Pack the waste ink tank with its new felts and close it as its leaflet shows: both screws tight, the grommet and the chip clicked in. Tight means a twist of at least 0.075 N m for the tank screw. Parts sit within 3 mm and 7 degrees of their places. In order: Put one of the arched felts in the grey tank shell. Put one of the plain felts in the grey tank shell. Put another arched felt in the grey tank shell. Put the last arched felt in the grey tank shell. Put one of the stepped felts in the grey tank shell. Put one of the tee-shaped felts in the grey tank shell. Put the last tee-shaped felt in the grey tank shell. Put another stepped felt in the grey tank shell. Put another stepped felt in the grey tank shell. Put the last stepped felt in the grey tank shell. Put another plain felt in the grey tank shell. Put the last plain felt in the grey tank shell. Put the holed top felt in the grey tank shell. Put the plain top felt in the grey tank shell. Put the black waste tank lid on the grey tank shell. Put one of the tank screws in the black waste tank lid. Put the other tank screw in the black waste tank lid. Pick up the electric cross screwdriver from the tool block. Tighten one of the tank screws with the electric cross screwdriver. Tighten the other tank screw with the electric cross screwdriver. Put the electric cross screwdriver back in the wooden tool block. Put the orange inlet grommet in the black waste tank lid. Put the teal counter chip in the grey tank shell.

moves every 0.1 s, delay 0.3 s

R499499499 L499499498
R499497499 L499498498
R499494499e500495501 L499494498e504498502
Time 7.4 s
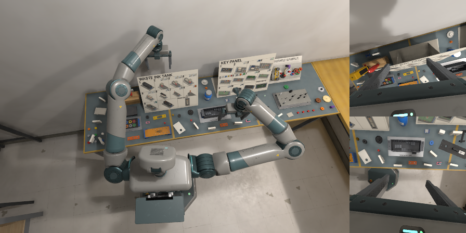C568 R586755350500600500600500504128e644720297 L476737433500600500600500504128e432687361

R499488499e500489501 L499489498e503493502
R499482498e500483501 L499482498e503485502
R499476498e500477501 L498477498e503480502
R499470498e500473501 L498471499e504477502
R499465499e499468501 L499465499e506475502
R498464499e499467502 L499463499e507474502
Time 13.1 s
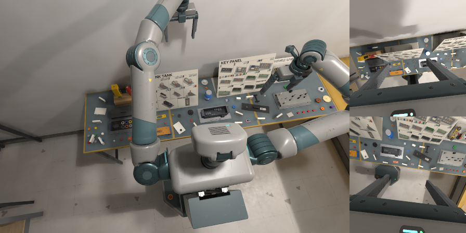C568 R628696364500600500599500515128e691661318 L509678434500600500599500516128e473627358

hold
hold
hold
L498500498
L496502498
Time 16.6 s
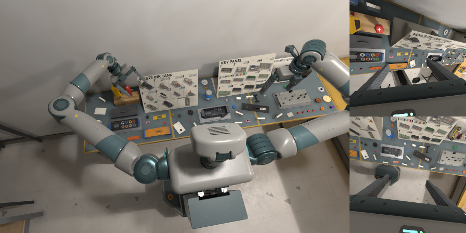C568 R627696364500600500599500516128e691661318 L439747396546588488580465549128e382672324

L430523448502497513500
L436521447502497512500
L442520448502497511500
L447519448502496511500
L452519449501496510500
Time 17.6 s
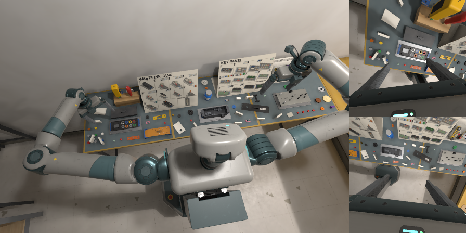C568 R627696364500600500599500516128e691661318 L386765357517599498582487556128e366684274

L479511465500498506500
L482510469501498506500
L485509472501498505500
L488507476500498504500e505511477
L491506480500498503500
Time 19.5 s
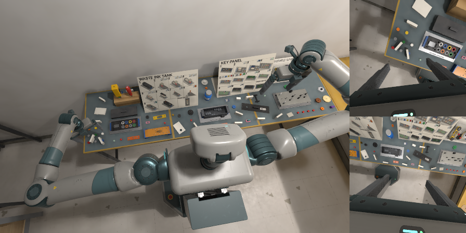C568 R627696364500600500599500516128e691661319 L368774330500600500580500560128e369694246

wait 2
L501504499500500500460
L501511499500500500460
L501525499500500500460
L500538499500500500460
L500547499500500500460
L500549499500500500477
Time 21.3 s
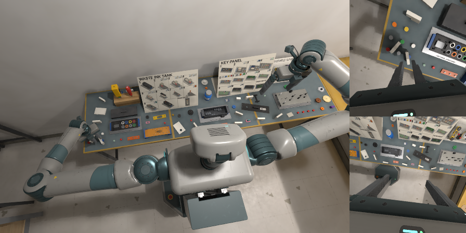C568 R627696364500600500599500516128e691661319 L369796329500600499580500560028e367693253

L501530499
L500528499
L500522499
hold
L501505499
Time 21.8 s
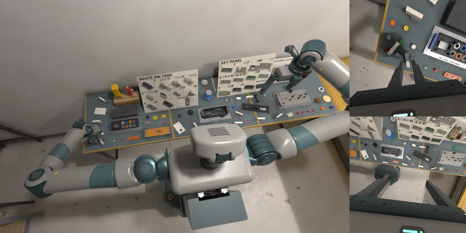C568 R627696364500600500599500516128e691661319 L369804330500600500580500560028e367692256

hold
L501500498500500500472
L500499499
hold
hold
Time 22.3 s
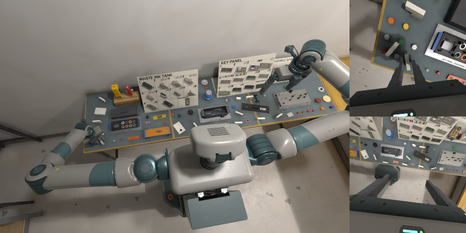C568 R627696364500600500599500516128e691661319 L369809330500600500580500560023e366692260

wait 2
L501491499
L501480499
L503465500
L507455501500501500500
L522458505500502500500
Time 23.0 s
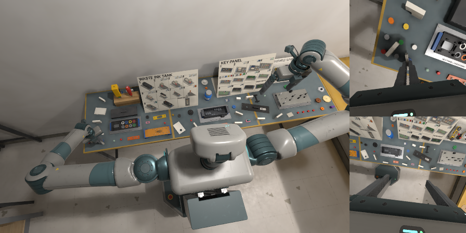C568 R627696364500600500599500516128e691661319 L369809330500600500580500560008e366692260

L540467509500503500500
L561481515501505500500
L577490519501506500500
L586496522501506500500
L590497522501506500500
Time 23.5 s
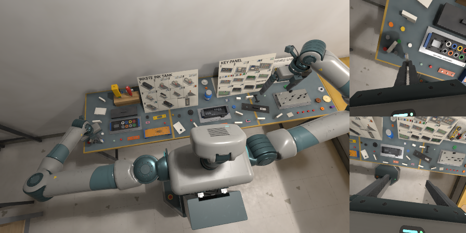C568 R627696364500600500599500516128e691661319 L374794331499600501581500559008e367692253

L590498522502506500500
L591498522502507500500e507498582
L591498522502507500500e514498591
L591498522501507500500e521499598
L590498522501507500500e530503600
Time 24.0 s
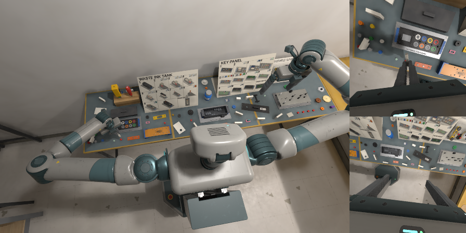C568 R627696364500600500599500516128e691661319 L406792340498600502585501552008e366690273

L590498521501507500500e539507600
L590498522502506500500e548510598
L590498521502506500500e556510595
L591498522502506499500e566512590
L590498522502507500500e572511584
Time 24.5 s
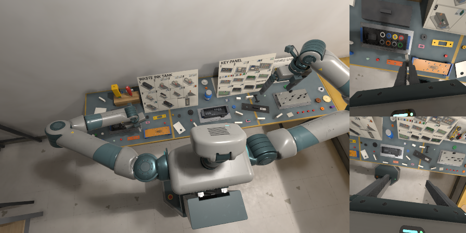C568 R627696364500600500599500516128e691661319 L442791350497600504590501544008e375691311

L590498522502507499500e577511575
L590498521502507500500
L590498521502507500500
L590498522502507500500
L589498522502506499500e587506543
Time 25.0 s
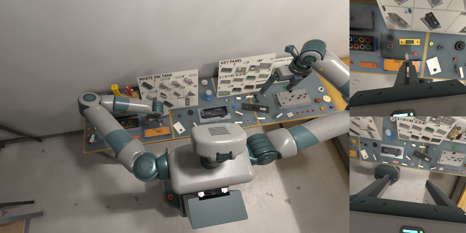C568 R627696364500600500599500516128e691661318 L478791359496600506593501536008e401695347

L589498522502506499500e585506535
L589497521502506499500e586505528
L589497521502507500500e586505522
L587498521502507500500e584504516
L583500520502506499500
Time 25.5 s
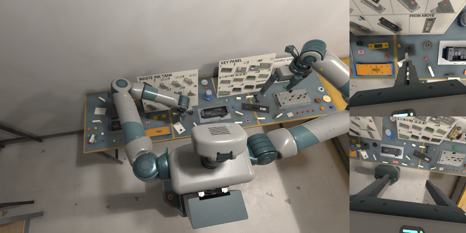C568 R627696364500600500599500516128e691661318 L514791369497600508596501528008e435698369

L571501517502505499500
L557502514502504499500
L542503511502504499500
L531503508
L519501505
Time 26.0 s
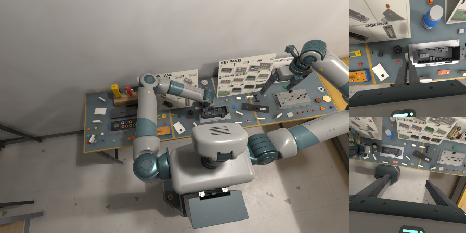C568 R628696364500600500599500516128e691661319 L548790378497599510598501519008e468700375

hold
hold
hold
hold
hold
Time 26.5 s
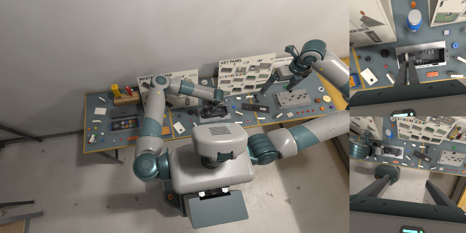C568 R627696364500600500599500516128e691660319 L561792381498599512599500516008e480702375

hold
L498500499
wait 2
L498504498500500501500
L498508496500500502500
L498512495
L499512494
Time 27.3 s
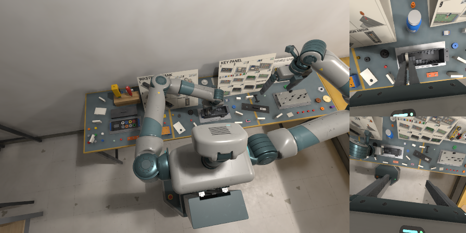C568 R627696364500600500599500516128e691660319 L561792381498599512599500516008e480702375

L500511496497500500500
L500509498494500499500
L499509501491500498500
L498510502490500498500
L498514502492500498500
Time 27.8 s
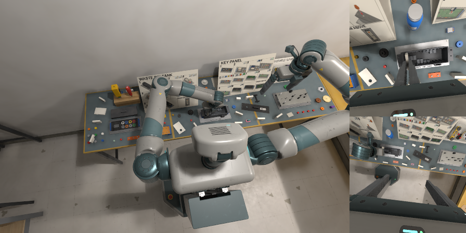C568 R627696364500600500599500516128e691660319 L561796380496599510599502516008e482705375

L499518501
L499521500
L499520499
L499513500
hold
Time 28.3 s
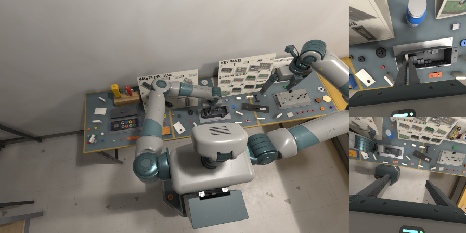C568 R627696364500600500599500516128e691660319 L561802381498600499599502516008e480710374

hold
hold
R498507499500504500460 L499500499500500500510
R497517499500508500460e502514504 L499500499500500500508
R496536498500517500460e505527504
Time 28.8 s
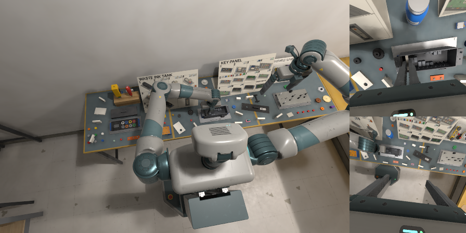C568 R627696364500600500599500516128e691660319 L561806381498600499599502515008e481713373

R495552498500526500460
R493568497500534500460
R492578497500539500478 L499498499
R491583497501541500500 L499491499
R492585497501542500500 L498483499
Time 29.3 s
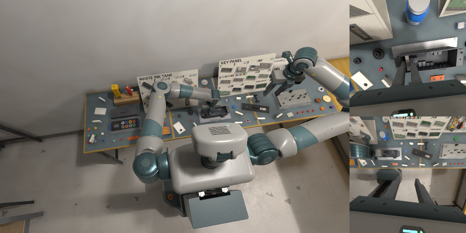C568 R626708364500600500600500496040e692667320 L560807381498600499599502516016e481713373

R492585497501542500500 L494474498
R492585497501543501500 L485468496
R491585497501543501500e498512505 L466467493
R491585497501542500500 L446468490
R491585498501542500500 L430471487
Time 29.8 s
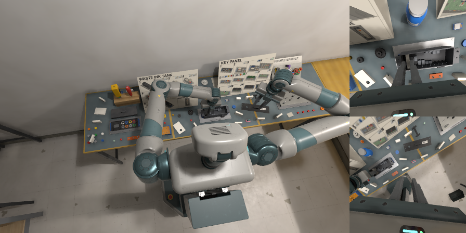C568 R624741364501600499582499443028e694679319 L560802381499600500599502515016e480711374

R491585498501542500500 L422472486
R492582498501540500500 L419473485
R493575497501537500500e486508537 L418473484
R495559498501529501500e487511530 L417473483
R496541498501520501500e491513520 L417473483500500500500
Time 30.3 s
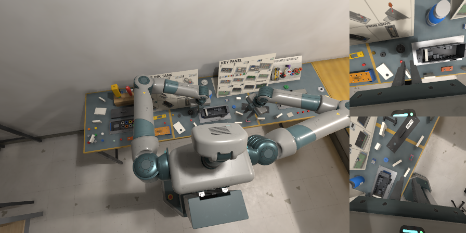C568 R620776363501600499536499407028e692682325 L537790377499600500599501515016e459701374

R498522499501512501500e496512508 L416473483
L417473483
R499502499501502500500 L416473483
L417473484e425476446
L417473484e427476439
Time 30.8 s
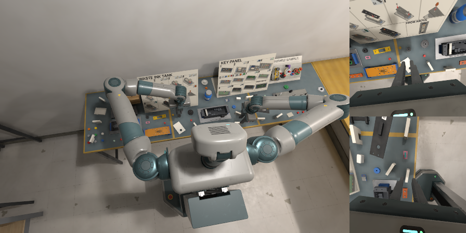C568 R619796363500600499503499400028e687686336 L505779371500600501599500515016e426692365

L417473484e432480433
L417473484e437483428
L417474484e442487423
L417474484e446489418
L417474484e454493417
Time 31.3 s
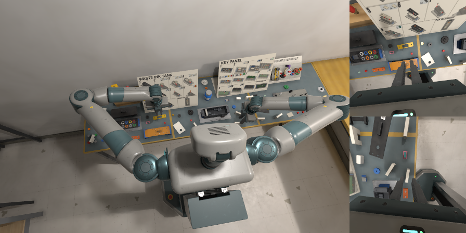C568 R619796363500600500502500400028e688687335 L472768365500600501599500515016e396683343

L421475484500500500500e464497421
L428477486e471500427
L444482489
L460487492
L478492495
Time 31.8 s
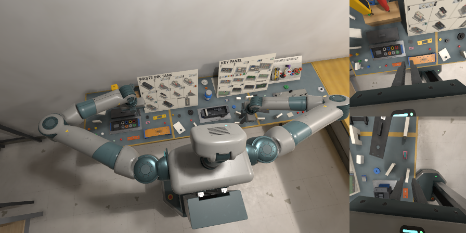C568 R619796363500600500502500400028e688687336 L440758359500600501599500515016e374679310

hold
L497498499
hold
hold
hold
